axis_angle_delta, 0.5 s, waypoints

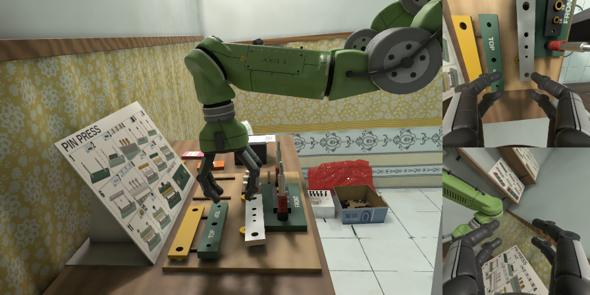R 504 -67 378, 31 91 29, 65 -42 63, 55, tips 18 -35 147, 18 35 147, -18 35 147, -18 -35 146. L 470 143 128, -9 1 -100, -99 4 9, 48, tips 18 32 146, 18 -32 147, -18 -32 146, -18 32 146. Base. Camera 393 753 420, 14 -94 -31, -99 -12 -9

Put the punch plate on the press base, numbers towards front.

right position: -3.3 -0.5 -6.2; rotation: -0.66 -0.54 0.53 20.4; gripper: 5.5; index: 0.0 0.0 0.0; middle: 0.0 0.0 0.0; ring: 0.0 0.0 0.0
left position: -1.4 -5.4 -3.5; rotation: -0.06 0.23 0.97 4.8; gripper: 4.8; thumb: 0.0 0.0 0.0; index: 0.0 0.0 0.0; middle: 0.0 0.0 0.0; ring: 0.0 0.0 0.0
base: 0.0 0.0 0.0
